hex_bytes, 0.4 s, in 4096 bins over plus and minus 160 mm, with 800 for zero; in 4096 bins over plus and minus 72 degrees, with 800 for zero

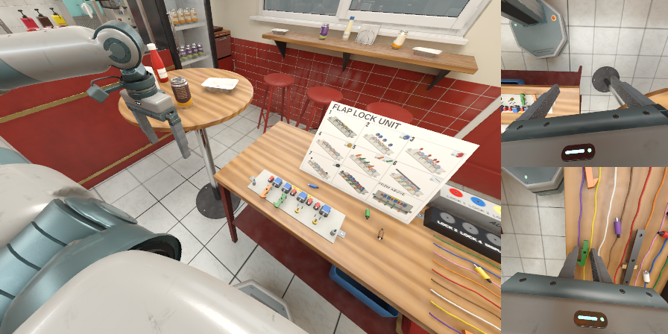R 679 552 -144, 0 100 0, 69 0 72, 30. L -253 343 395, 0 100 0, -88 0 48, 128. Base. Camera 573, 0 74 67, 100 0 0

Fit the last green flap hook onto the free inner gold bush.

7FC805826800800800C48800800800800800800000800800800
